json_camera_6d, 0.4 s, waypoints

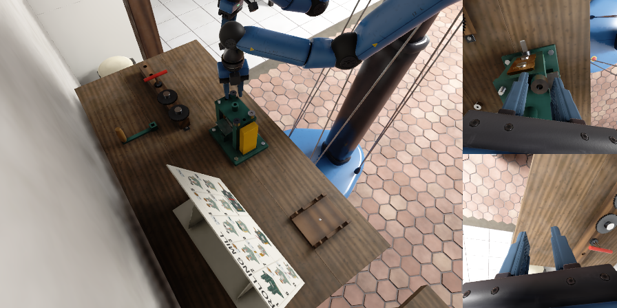R -15 -463 1043, -15 55 82, -46 69 -55, 34. L 7 -213 966, 2 53 85, 99 -15 7, 35. Base. Camera 880, -1 -53 -85
{"right": {"position": [-0.015, -0.463, 1.043], "rotation": [0.873, 0.466, -0.147, -0.463, 0.694, -0.551], "gripper": 0.034}, "left": {"position": [0.007, -0.213, 0.966], "rotation": [-0.169, -0.835, 0.524, 0.986, -0.152, 0.075], "gripper": 0.035}, "base": [0.000, 0.000, 0.000]}

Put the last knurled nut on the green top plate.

{"right": {"position": [-0.015, -0.463, 1.043], "rotation": [0.873, 0.466, -0.146, -0.463, 0.694, -0.551], "gripper": 0.034}, "left": {"position": [0.007, -0.213, 0.966], "rotation": [-0.780, -0.525, 0.341, 0.626, -0.669, 0.402], "gripper": 0.000}, "base": [0.000, 0.000, 0.000]}
